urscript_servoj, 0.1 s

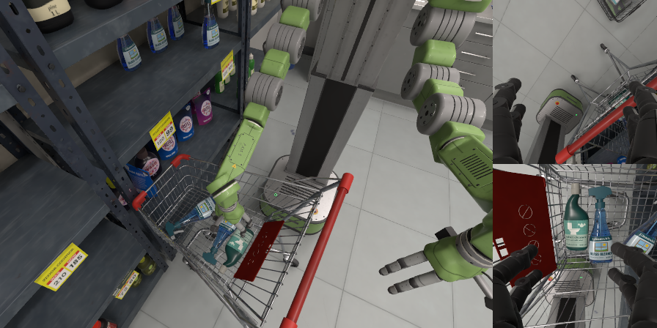R joints -1 62 -9 18 159 87 -111, 647 -168 781, -6 7 -100, -9 -99 -6, 89, tips 18 -53 146, 18 52 147, -18 52 147, -18 -52 147. L joints 10 55 32 22 126 140 -119, 683 308 1068, 0 0 -100, 59 -81 0, 126, tips 18 74 147, 18 -74 147, -18 -74 147, -18 74 147. Torso joints 739. Camera 977 15 1622, -56 -24 -79, -43 90 3
servoj([-0.0202, 1.0783, -0.1630, 0.3105, 2.7701, 1.5258, -1.9354]) # right
rq_move(75) # right
set_thumb([0.018, -0.053, 0.146]) # right
set_index([0.018, 0.052, 0.147]) # right
set_middle([-0.018, 0.052, 0.147]) # right
set_ring([-0.018, -0.052, 0.147]) # right
servoj([0.1832, 0.9658, 0.5512, 0.3897, 2.1988, 2.4491, -2.0697]) # left
rq_move(0) # left
set_thumb([0.018, 0.074, 0.147]) # left
set_index([0.018, -0.074, 0.147]) # left
set_middle([-0.018, -0.074, 0.147]) # left
set_ring([-0.018, 0.074, 0.147]) # left
set_torso([0.739])

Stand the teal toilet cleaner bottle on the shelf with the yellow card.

servoj([-0.0198, 1.1087, -0.2081, 0.3248, 2.7683, 1.5308, -1.9376]) # right
set_index([0.018, 0.052, 0.146]) # right
set_middle([-0.018, 0.052, 0.146]) # right
set_ring([-0.018, -0.053, 0.146]) # right
servoj([0.1825, 0.9710, 0.5536, 0.3866, 2.1942, 2.4561, -2.0744]) # left
set_torso([0.711])
